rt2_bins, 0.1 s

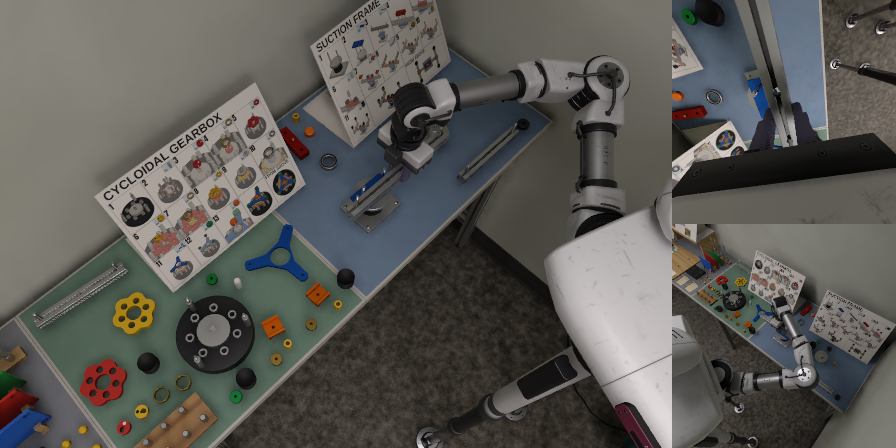R 620 179 201, 0 1 -100, -93 -36 0, 25. Base. Camera 79 569 1227, 41 -19 -89, -39 -92 1

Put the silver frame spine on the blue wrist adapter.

0 127 130 122 128 128 128 255 128 128 128
